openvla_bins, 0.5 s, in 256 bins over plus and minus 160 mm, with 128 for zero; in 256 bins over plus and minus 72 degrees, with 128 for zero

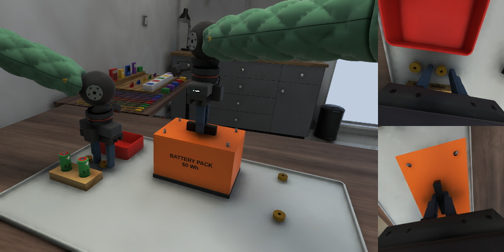R 32 2 624, -5 92 38, 37 -34 87, 16. L -241 99 687, -5 92 38, 89 21 -40, 40. Camera 389, 5 -92 -38

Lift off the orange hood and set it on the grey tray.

132 63 101 128 128 128 17 128 128 128 128 128 128 93
